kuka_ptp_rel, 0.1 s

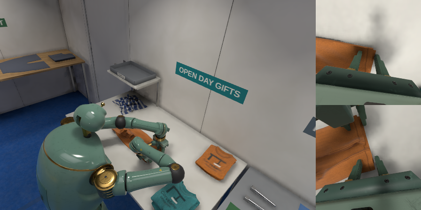R joints 113 36 -98 135 -151 107 70, 473 -114 20, 43 0 -90, -4 -100 -2, 38. L joints 98 -13 -72 57 107 -122 -73, 588 -105 19, 9 -1 -100, -1 -100 0, 38. Torso joints 152. Base. Camera -35 -726 997, 56 61 -56, 76 -65 5

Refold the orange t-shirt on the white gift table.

R: PTP_REL {A1 -0.04, A2 -0.03, A3 -0.02, A4 -0.05, A5 -0.02, A6 -0.03, A7 0.00}
L: PTP_REL {A1 -0.14, A2 -0.08, A3 -0.02, A4 -0.18, A5 -0.25, A6 0.19, A7 -0.21}
